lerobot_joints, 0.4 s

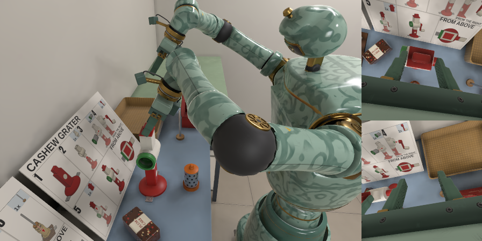R joints 130 23 -85 87 -130 112 26, 596 -92 1175, 53 2 -85, 2 -100 -1, 60. L joints 126 33 -94 104 -130 103 39, 574 130 1075, 50 2 -87, 1 -100 -2, 54. Torso joints 240. Base. Camera 412 663 1436, 10 -84 -53, -99 -12 -1
{"right_j1.pos": 129.9, "right_j2.pos": 23.5, "right_j3.pos": -85.3, "right_j4.pos": 86.9, "right_j5.pos": -130.5, "right_j6.pos": 112.0, "right_j7.pos": 25.9, "right_grip.pos": 54, "left_j1.pos": 125.6, "left_j2.pos": 33.1, "left_j3.pos": -93.9, "left_j4.pos": 104.2, "left_j5.pos": -129.8, "left_j6.pos": 103.0, "left_j7.pos": 39.4, "left_grip.pos": 49, "t1.pos": 240.1, "forward.pos": 0.0, "left.pos": 0.0, "turn_left.pos": 0.0}

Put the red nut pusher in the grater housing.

{"right_j1.pos": 130.0, "right_j2.pos": 23.5, "right_j3.pos": -85.3, "right_j4.pos": 87.0, "right_j5.pos": -130.5, "right_j6.pos": 112.1, "right_j7.pos": 26.0, "right_grip.pos": 54, "left_j1.pos": 128.1, "left_j2.pos": 33.8, "left_j3.pos": -93.1, "left_j4.pos": 105.3, "left_j5.pos": -128.2, "left_j6.pos": 105.2, "left_j7.pos": 38.6, "left_grip.pos": 49, "t1.pos": 240.2, "forward.pos": 0.0, "left.pos": 0.0, "turn_left.pos": 0.0}
